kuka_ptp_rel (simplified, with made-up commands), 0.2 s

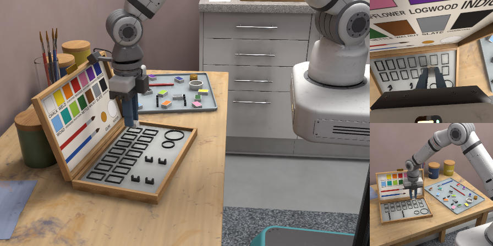R joints -29 41 97 -1 43 37, 557 271 72, 0 -1 -100, -14 -99 1, 18. Torso joints 541. Base. Camera 256 1202 562, 16 -87 -46, -98 -17 -1

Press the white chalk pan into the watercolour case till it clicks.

PTP_REL {A1 -3.69, A2 4.51, A3 -9.21, A4 0.49, A5 4.92, A6 2.88}
GRIP(0.2)
